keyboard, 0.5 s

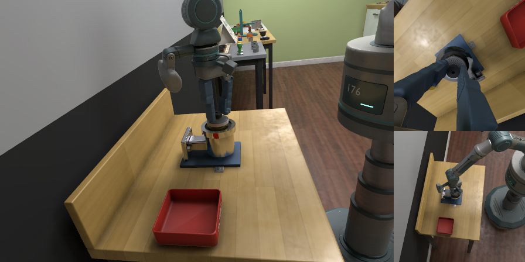R 7 257 592, 0 100 0, -90 0 -44, 25. Base. Camera 389, -6 45 89, 99 14 0

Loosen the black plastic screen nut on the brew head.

> d13 s5 q64 x24
